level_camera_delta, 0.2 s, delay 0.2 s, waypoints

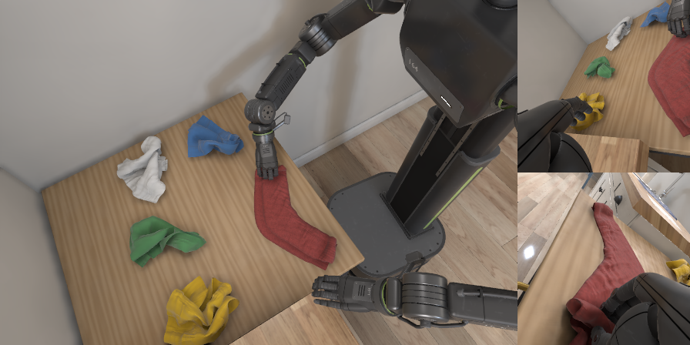R -42 968 543, 0 100 0, 13 0 -99, 3, tips 14 37 100, 18 51 103, 3 54 104, -10 54 102, -23 56 91. L 123 790 137, 0 100 0, 96 0 -27, 81, tips 13 31 89, 18 -110 90, 3 -110 91, -10 -111 88, -26 -104 71. Base. Camera 1802, -8 87 48, 100 9 0

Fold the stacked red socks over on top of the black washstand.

R500500498500501500498t500506498i499493498m500494499r500495500l500495500 L500499500t500500500i500500500m500501501r500500500l500499499 B500500500
